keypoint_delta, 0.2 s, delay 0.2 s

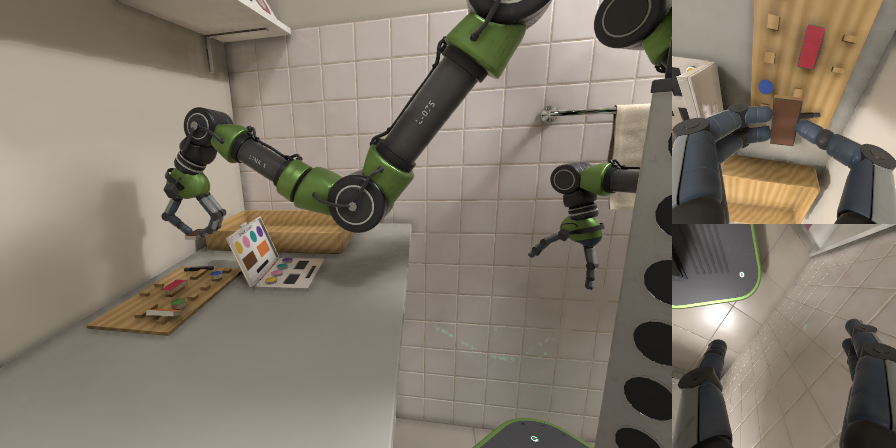R 568 392 889, -17 95 26, -53 -31 79, 126, tips 0 -75 146, 12 74 147, -12 74 147. L -316 220 767, 3 100 0, -99 3 15, 23, tips 0 21 129, 12 -19 130, -12 -20 131. Base. Camera 1130, -1 26 96, 100 5 0

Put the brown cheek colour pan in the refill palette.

R500500500500500500500500500i500500500m500500500 L613465483503500499494500501t500499500i500501500m500501500 B500500500
